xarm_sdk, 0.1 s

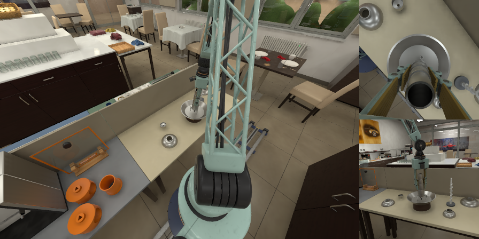R 513 -489 963, 6 5 -100, 68 -73 0, 51. Camera 37 156 1628, 48 -45 -76, -69 -73 0
arm.set_servo_cartesian([512.9, -489.1, 962.5, 179.9, -4.5, 43.1])
arm.set_gripper_position(248)

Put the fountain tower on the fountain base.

arm.set_servo_cartesian([512.2, -488.4, 961.5, 179.9, -4.5, 43.1])
arm.set_gripper_position(180)
